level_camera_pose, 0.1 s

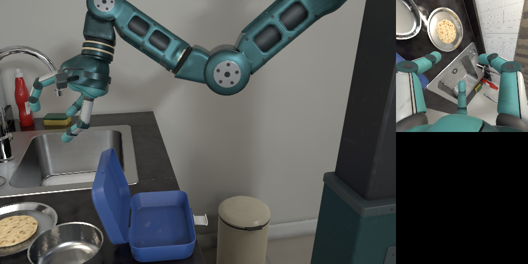R -286 253 697, -63 77 9, -52 -50 69, 80, tips 0 -55 153, 39 23 152, -39 23 152. Camera 525, 1 38 93, 100 -2 0
R428563424437577509448450569080t500500500i500500500m500500500

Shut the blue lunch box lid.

R432563423428569508448439559082t500504500i499500500m501500500
